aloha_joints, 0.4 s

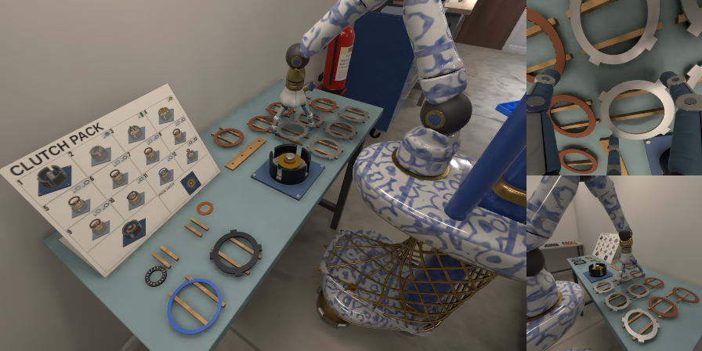R joints 16 30 25 111 -26 40 -109, 509 9 41, 7 -7 -99, -70 71 -10, 142, tips 0 -88 143, 69 39 146, -68 38 147. Torso joints 521. Base. Camera 82 781 604, 42 -59 -69, -81 -58 0
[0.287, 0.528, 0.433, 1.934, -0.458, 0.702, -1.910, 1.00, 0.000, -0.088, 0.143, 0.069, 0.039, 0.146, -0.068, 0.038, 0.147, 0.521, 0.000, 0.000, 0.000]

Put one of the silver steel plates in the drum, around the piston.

[0.195, 0.343, 0.456, 1.963, -0.320, 0.861, -1.628, 0.93, 0.000, -0.088, 0.143, 0.049, 0.036, 0.150, -0.047, 0.035, 0.151, 0.521, 0.000, 0.000, 0.000]
